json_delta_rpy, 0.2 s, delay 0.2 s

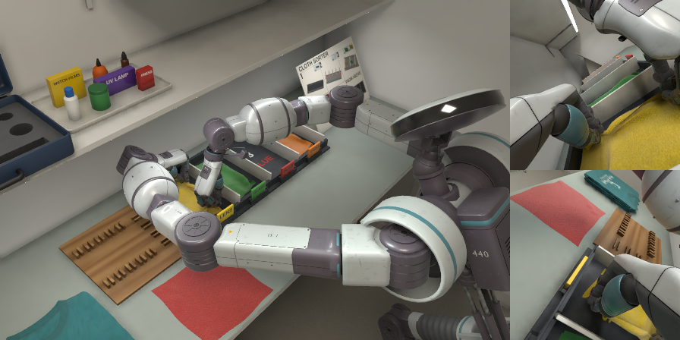R 745 187 38, 1 -32 -95, -3 95 -32, 0, tips 17 53 153, 30 59 153, 5 67 156. L 921 186 39, 6 -34 -94, -3 94 -34, 0, tips 18 -49 154, 32 -59 154, 5 -61 154. Base. Camera -143 965 1131, 53 -57 -63, -72 -69 2

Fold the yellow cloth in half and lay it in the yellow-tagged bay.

{"right": {"grip": 0.19, "thumb": {"thumb_x": 0.0, "thumb_y": -9.9, "thumb_z": 0.6}, "index": {"index_x": 0.2, "index_y": 5.2, "index_z": 0.0}, "middle": {"middle_x": -0.5, "middle_y": 4.3, "middle_z": -1.0}}, "left": {"grip": 0.21, "thumb": {"thumb_x": 0.3, "thumb_y": 8.5, "thumb_z": -0.3}, "index": {"index_x": -1.1, "index_y": -9.8, "index_z": -1.6}, "middle": {"middle_x": -0.4, "middle_y": -5.7, "middle_z": 0.2}}}
